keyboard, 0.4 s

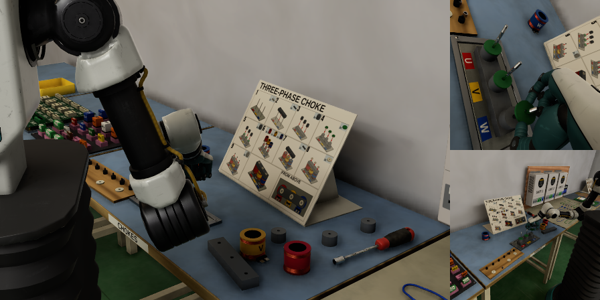R -93 589 1275, 0 100 0, 14 0 99, 16, tips 17 25 106, 18 67 107, 7 44 66, -10 41 59, -22 40 54. Base. Camera 663, 0 35 94, 100 1 0

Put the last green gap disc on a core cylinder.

> f24 w1 x3
